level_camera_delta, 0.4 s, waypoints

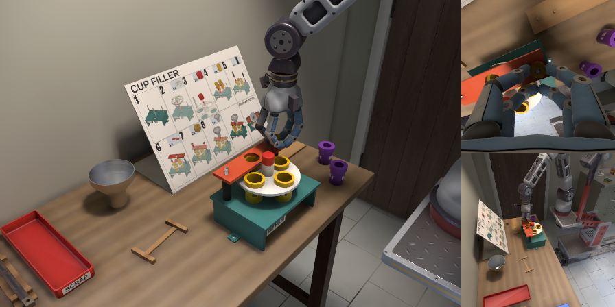R 115 496 817, 1 100 1, 89 -1 46, 19, tips 18 -17 146, 18 18 146, -18 7 143, -18 -6 143. Base. Camera 657, 0 55 84, 100 1 0

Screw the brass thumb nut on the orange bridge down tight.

R489500498500571501485t501510496i499487495m500498499r500503499 B500500500
